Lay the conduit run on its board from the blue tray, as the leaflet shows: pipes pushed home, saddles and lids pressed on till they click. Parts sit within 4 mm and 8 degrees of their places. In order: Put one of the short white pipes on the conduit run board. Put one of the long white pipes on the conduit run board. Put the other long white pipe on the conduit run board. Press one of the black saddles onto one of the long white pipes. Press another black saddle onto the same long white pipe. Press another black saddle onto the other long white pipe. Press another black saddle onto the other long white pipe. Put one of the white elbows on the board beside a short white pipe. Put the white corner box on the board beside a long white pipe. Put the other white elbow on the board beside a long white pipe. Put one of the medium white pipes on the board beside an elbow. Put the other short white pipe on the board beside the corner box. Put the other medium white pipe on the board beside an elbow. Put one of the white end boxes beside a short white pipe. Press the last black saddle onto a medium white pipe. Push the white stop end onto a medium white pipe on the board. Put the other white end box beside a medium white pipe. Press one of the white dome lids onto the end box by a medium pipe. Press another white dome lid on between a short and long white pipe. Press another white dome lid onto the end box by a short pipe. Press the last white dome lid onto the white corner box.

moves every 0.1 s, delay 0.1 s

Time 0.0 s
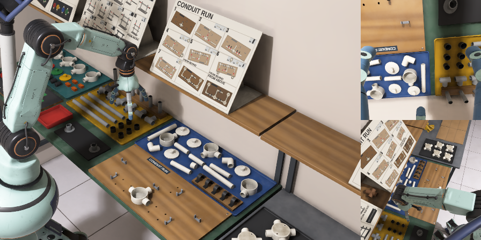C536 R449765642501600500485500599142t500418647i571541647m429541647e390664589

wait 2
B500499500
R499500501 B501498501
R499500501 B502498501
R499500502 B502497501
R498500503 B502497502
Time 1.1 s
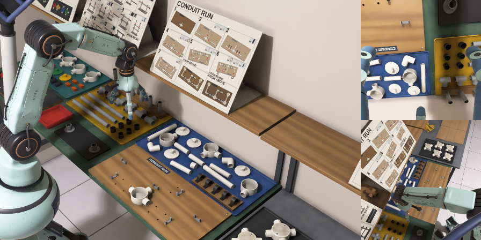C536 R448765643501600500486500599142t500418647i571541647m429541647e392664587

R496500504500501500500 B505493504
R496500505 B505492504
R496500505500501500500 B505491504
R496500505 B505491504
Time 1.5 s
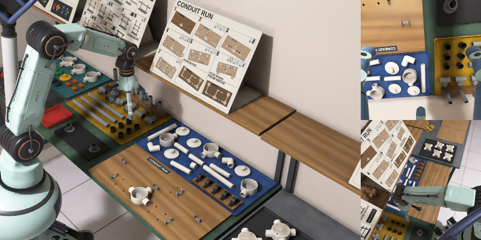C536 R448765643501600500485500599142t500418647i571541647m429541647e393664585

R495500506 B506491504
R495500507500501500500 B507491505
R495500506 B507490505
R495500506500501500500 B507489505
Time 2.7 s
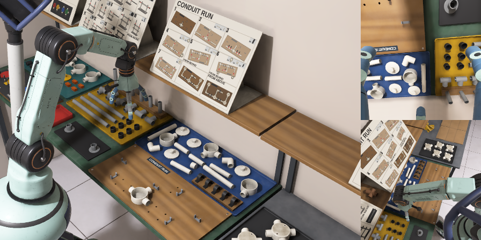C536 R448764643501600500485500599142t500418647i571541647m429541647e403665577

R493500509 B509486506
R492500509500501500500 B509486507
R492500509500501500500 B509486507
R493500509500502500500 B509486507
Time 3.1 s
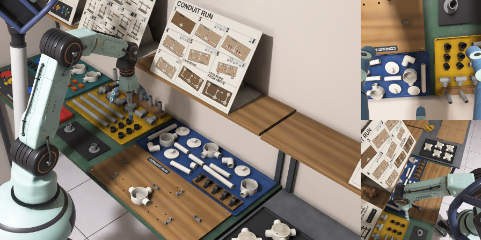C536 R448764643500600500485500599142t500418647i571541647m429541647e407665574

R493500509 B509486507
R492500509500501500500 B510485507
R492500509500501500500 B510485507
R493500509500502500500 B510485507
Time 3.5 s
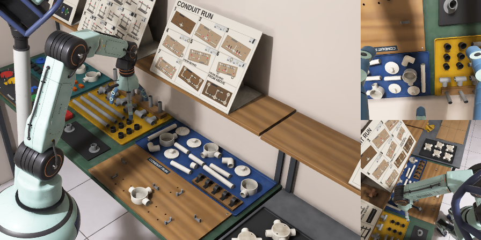C536 R448764643501600500485500599142t500418647i571541647m429541647e412666571

R493500509 B509485507
R492500509500501500500 B509485507
R492500509500501500500 B509486507
R493500509500501500500 B509486507
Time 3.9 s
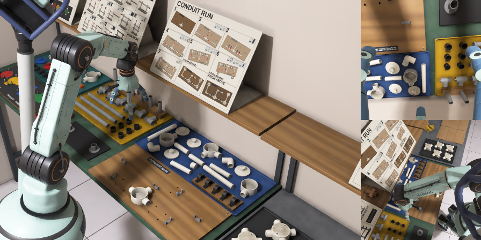C536 R448764642501600500485500599142t500418647i571541647m429541647e416666569

R494501509500502500500 B509486507
R493500508 B509487506
R493500508 B509487506
R493500508500501500500 B508487506
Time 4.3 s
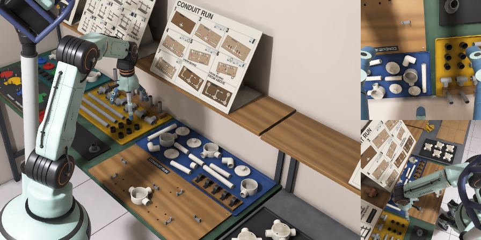C536 R448765642501600500485500599142t500418647i571541647m429541647e421667567

R493500508 B508487507
R493500507500501500500 B508487506
R494500507501501500500 B508488506
R495500508501502500500 B507489506
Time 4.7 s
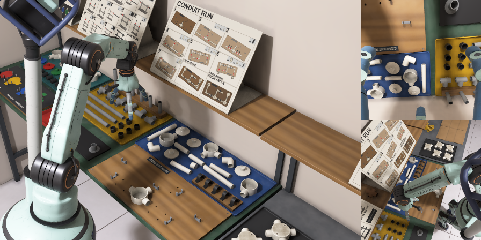C536 R448764642501600500485500599142t500418647i571541647m429541647e425668565

R494500508 B507489505
R494500507 B507489505
R495500506500501501500 B507490505
R495500506 B506490505
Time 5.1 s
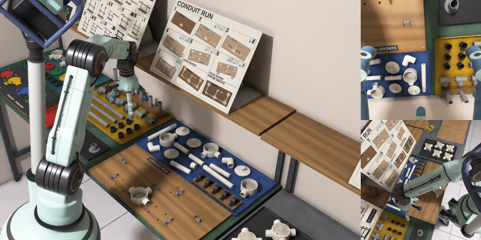C536 R448764642501600500485500599142t500418647i571541647m429541647e428669563

R495500506500501500500 B505491504
R495500505 B505492504
R496500504 B505492504
R497500505500501500500 B505493504
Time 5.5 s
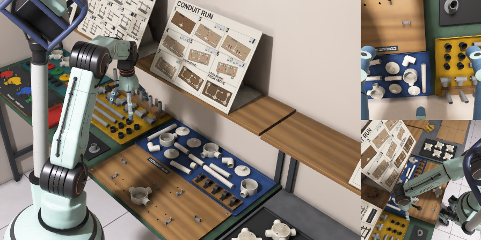C536 R448764642501600500485500599142t500418647i571541647m429541647e430670563

R497500504 B505493503
R497500504 B504494502
R497500503 B503495502
R497500502 B503496502
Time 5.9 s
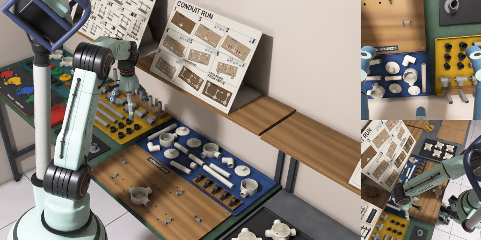C536 R449764642501600500485500599142t500418647i571541647m429541647e433670562

R498501502 B502496502
R499501502500501500500 B502497502
R498500502 B502497502
hold
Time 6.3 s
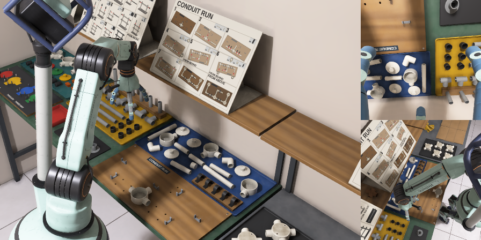C536 R448765642501600500485500599142t500418647i571541647m429541647e434671562

hold
hold
hold
hold
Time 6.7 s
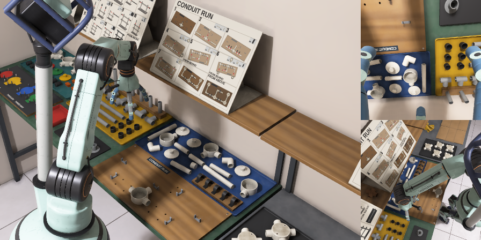C536 R448765642501600500485500599142t500418647i571541647m429541647e434671561

Rt500502500i497498500m503498500
Rt500504500i494496501m506496501
Rt500524507i479488506m521488506
Rt500529507i479488505m521488505
Rt500526504i479488503m521488503
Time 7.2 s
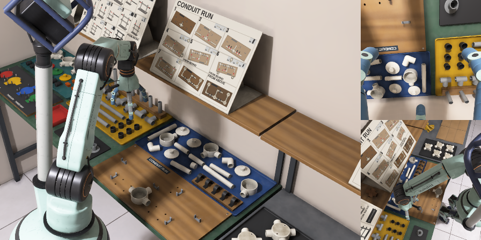C536 R448765642501600500485500599138t500422647i566538648m434538648e434671561

Rt500514501i482490501m518490501
Rt500509499i485492499m515492499
Rt500509498i488493498m512493498
Rt500510497i492495497m508495497
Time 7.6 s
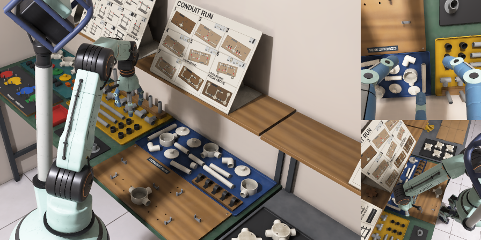C536 R448765642501600500485500599075t500452653i539522652m461522652e434671561

Rt500511496i493496497m507496497
Rt500511495i494496496m506496496
hold
R500501500
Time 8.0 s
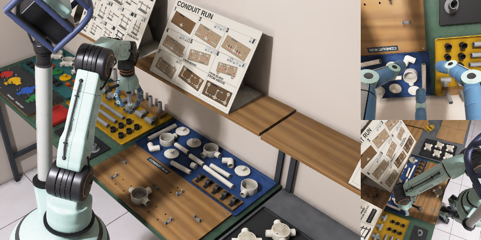C536 R448765642501600500485500599051t500466648i529516648m471516648e434671561

R500505500i499500500m501500500e500505500
R499512500e500513500
R499520499e500520500
R499524500e501523500
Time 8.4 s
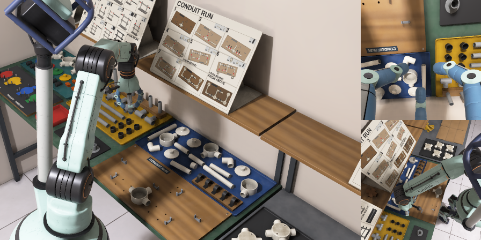C536 R448767642500600500485500599044t500470646i526515647m474515647e434673562

R500525500e501523501
R501523500e501522500
R501520500e501521500
R501520500e501521500
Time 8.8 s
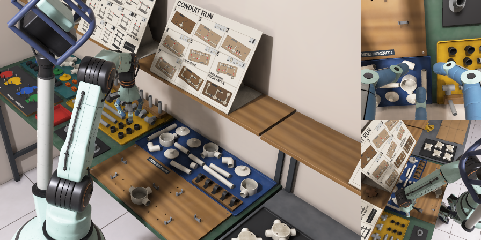C536 R448778642501600500485500599044t500470646i526515647m474515647e434683562

R500521500e501521500
R500519500e501521500
R500513500e501518498
hold
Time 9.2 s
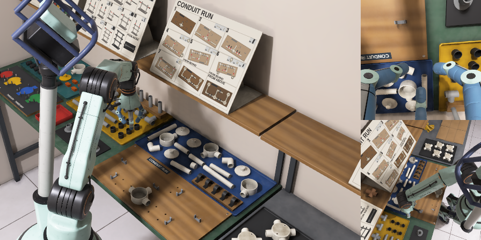C536 R448787642501600500485500599044t500470646i526515647m474515647e435692562

hold
hold
hold
hold
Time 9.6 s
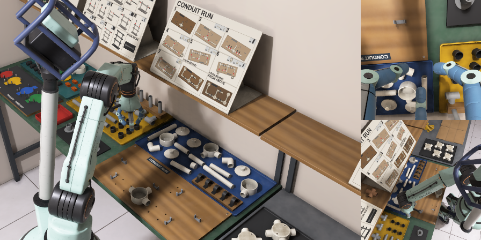C536 R448788642501600500485500599044t500470646i526515647m474515647e435695561

hold
R500500500
Re500504499
Re500507498
Re500509497
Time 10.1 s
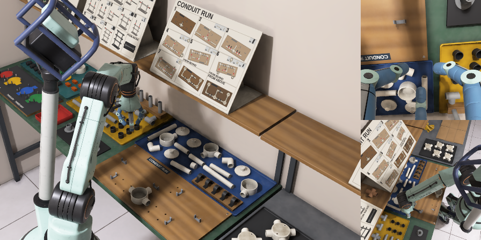C536 R448788642501600500485500599044t500470646i526515647m474515647e435695561

R500499500e500510496
R500499500e501512496
Re501514496
Re502516496
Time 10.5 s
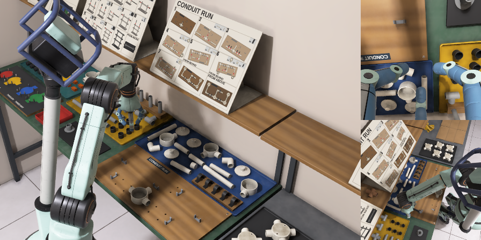C536 R448788642501600500485500599044t500470646i526515647m474515647e435700559

Re502518495
Re502519495
Re503520496
Re503520497
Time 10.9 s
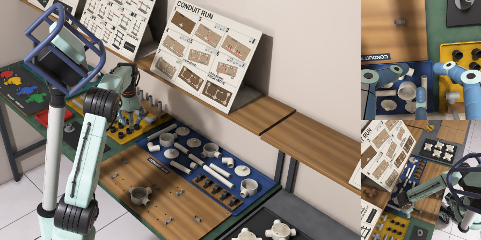C536 R448788642501600500485500599044t500470646i526515647m474515647e436707557

Re503520497
Re504521498
R500501500e504521498
Re504520499
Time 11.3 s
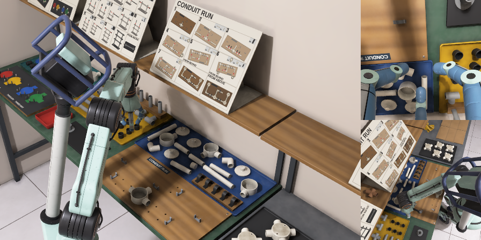C536 R448788642501600500485500599044t500470646i526515647m474515647e438716556

Re503518500
R500501501e503515500
Re502512501
Re501510501
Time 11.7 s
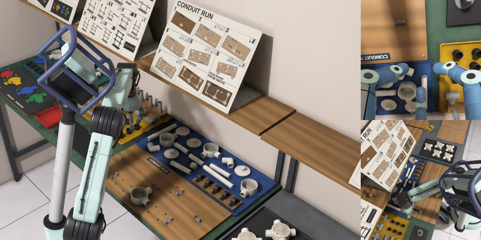C536 R448788642501600501485500599044t500470646i526515647m474515647e439724555

hold
Re500504500
hold
hold
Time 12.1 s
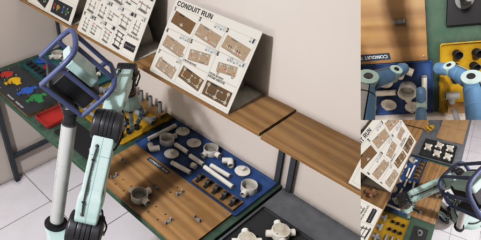C536 R448788642501600500485500599044t500470646i526515647m474515647e439726555

hold
hold
R508504498500498499500
R518507495501495499500
R529510492502492498500
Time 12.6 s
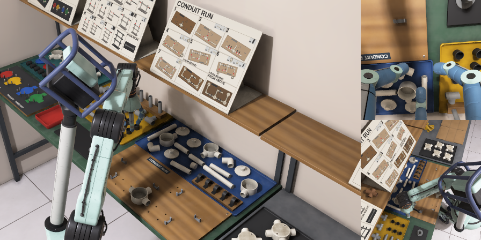C536 R449789642501600500484500599044t500470646i526515647m474515647e440727555

R537513489503490497500
R542515488504489495500
R545516488504488494500
R545516487504488493500
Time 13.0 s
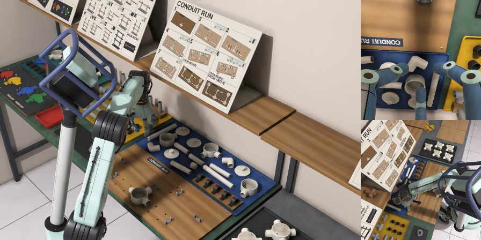C536 R465794638505600505470497595044t500470646i526515647m474515647e443725550

R545516488505488492500
R545515487505488492500
R545515487504488492500
R546516488503488493500
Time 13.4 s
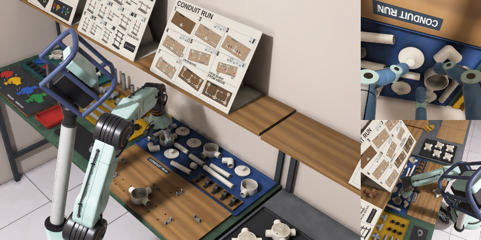C536 R485801633513598513453495588044t500470646i526515647m474515647e445724544

R545516488502488494500
R542515489500489495500
R539513490499490496500
R530510493498493499500
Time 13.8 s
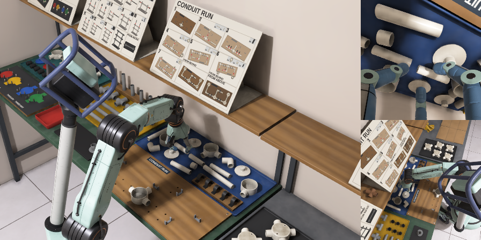C536 R505808628519596519437497578044t500470646i526515647m474515647e449725543

R520507495497495500500
R509504498
hold
R500500500500500500500
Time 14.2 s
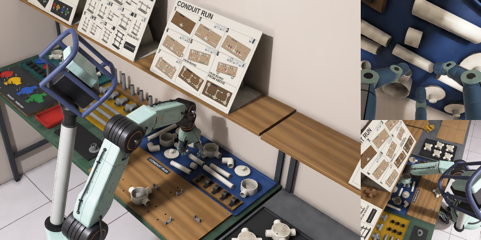C536 R514811626518597517431500572044t500470646i526515647m474515647e453728546

hold
R500500500
Rt500509500
Rt500517499
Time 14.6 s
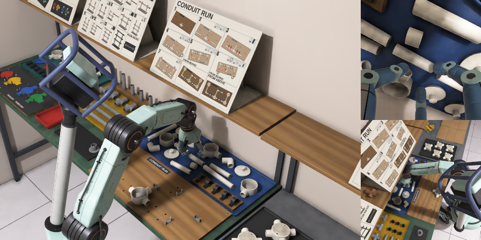C536 R514811626518597517431500572044t500470646i526515647m474515647e453728546

Rt500526490
Rt500530481
Rt500528479
Rt500521482
